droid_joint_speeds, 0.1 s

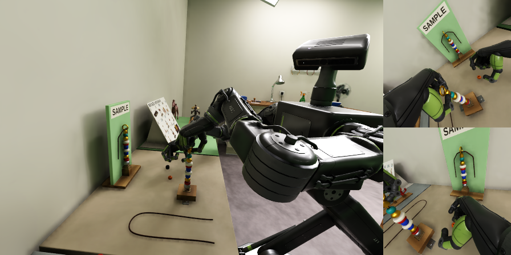R joints 42 44 -42 109 67 -49 57, 509 -69 76, -8 77 -63, 99 10 0, 25, tips 16 19 107, 16 75 108, 6 44 74, -10 40 66, -22 39 60. L joints 91 25 -75 115 56 -100 80, 466 32 163, 6 2 -100, -100 4 -6, 3, tips 18 -34 106, 19 -58 107, 6 -44 65, -10 -42 57, -22 -41 52. Torso joints 295. Base. Camera 494 584 408, -5 -96 -26, -100 4 6

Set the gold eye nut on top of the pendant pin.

[0.00, 0.00, 0.00, 0.00, 0.00, 0.00, 0.00, 0.74, 0.000, 0.000, 0.000, 0.000, 0.000, 0.000, 0.000, 0.000, 0.000, 0.000, 0.000, 0.000, 0.000, 0.000, 0.000, -0.01, 0.00, -0.01, 0.01, -0.01, 0.00, 0.01, 1.00, 0.000, 0.000, 0.000, 0.002, 0.013, -0.003, 0.000, 0.000, 0.000, 0.000, 0.000, 0.000, 0.000, 0.000, 0.000, 0.000, 0.000, 0.000, 0.00]
